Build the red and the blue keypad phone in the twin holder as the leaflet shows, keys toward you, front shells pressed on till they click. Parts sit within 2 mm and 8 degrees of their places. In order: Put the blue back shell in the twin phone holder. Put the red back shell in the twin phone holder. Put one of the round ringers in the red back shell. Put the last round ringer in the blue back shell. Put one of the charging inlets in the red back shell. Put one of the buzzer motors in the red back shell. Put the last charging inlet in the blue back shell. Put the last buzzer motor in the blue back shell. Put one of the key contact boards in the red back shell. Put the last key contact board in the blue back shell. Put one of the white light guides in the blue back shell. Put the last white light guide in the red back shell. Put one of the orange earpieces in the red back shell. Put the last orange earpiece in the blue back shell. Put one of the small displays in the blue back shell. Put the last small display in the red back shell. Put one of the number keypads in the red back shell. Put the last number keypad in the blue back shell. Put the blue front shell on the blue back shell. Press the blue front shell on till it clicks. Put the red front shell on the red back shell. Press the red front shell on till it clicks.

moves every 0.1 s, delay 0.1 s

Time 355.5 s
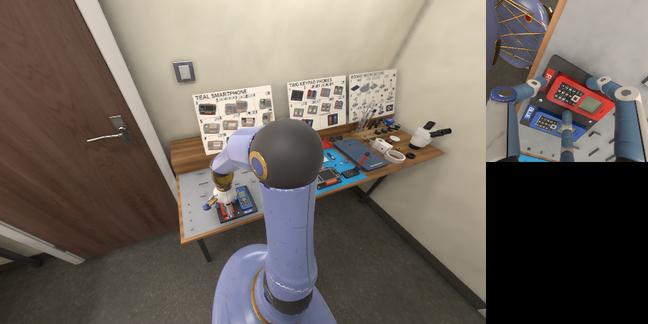C544 R482654342499600500466500594071t500455647i537521646m463522646e514536292

R500489500t500502499i500500499m499500500
R500494500m499500500
hold
hold
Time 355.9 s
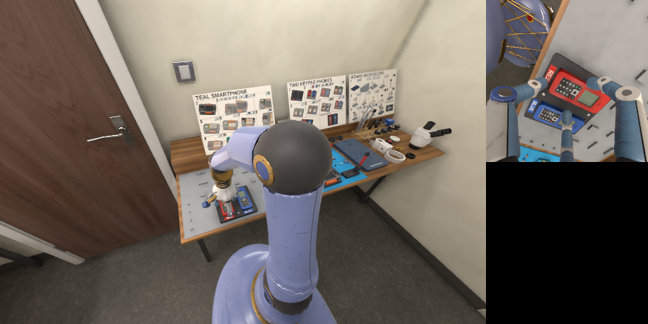C544 R482650342500600500466500594069t500457646i537521645m463521646e515535289

hold
R500500501499500500500t500504494i495497493m505497493
R500500502t500508490i491494487m509494487
R499500502498500499500t500511488i490494489m510494489
R499500502498500499500t500511492i491495494m509495493
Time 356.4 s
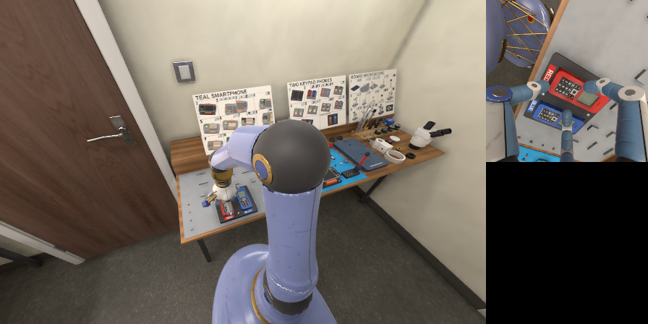C544 R482650342500600499466501594053t500464639i529517636m470517637e515535290

R499500502497500499500i497498498m507496498
R500500502i496498499m503498499
R500500502498500499500t500503500i496498500m503498500
R500500502498500499500t500495502i498499499m502499499
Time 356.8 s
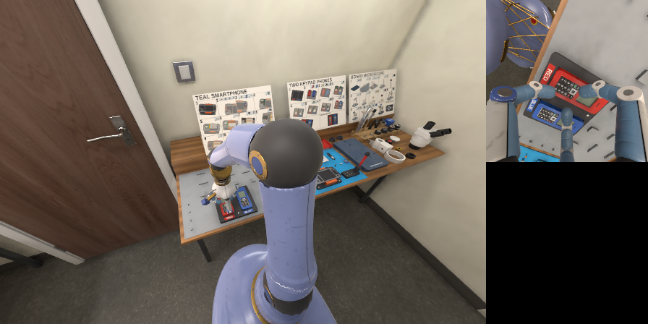C544 R482650343502600495466505594038t500473633i524513633m477513633e514536292

R499500502498500499500t500500499i494496498m506497498
R499500501498500500500t500503498i499499499m501500499
R499500501498500500500t500507497i497498498m503498498
R500500502498500499500t500506498i496498498m503498498
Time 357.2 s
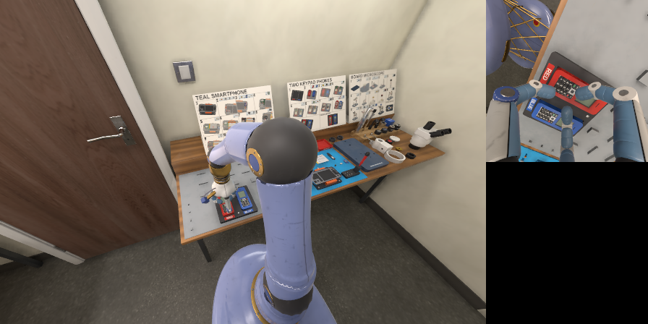C544 R481650343503600492466508594031t500474632i520511632m481511631e513537294

R499500502497500499500t500504499
R499500502t500499501i502502502m497502502
R500501502498500499500t500498502
R500501502498500499500
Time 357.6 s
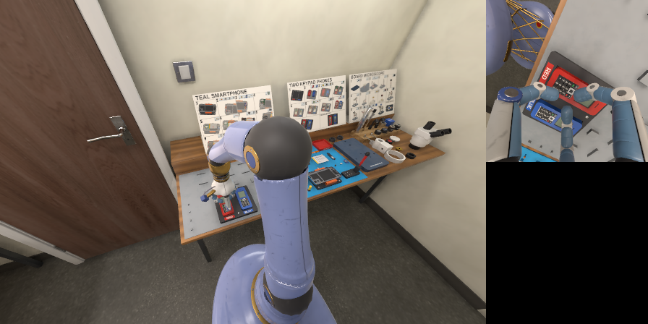C544 R481650344504599489466512593027t500478631i518510631m482510631e512538296

R499501502498500499500i502501501
R499501501498500500500
R499503501497500500500
R500504502
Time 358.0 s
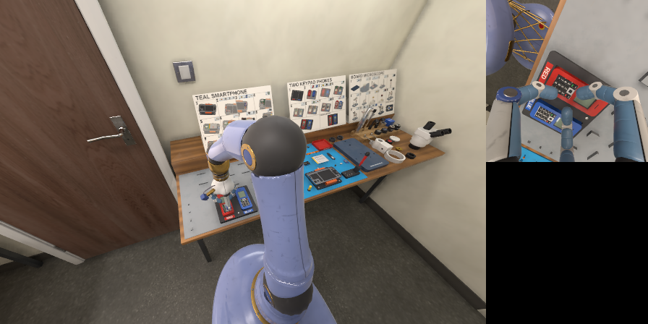C544 R481650345505599486466515593032t500476633i520512632m479512632e511539299

R500506502499500499500
R500507500
R500508500
R500508500
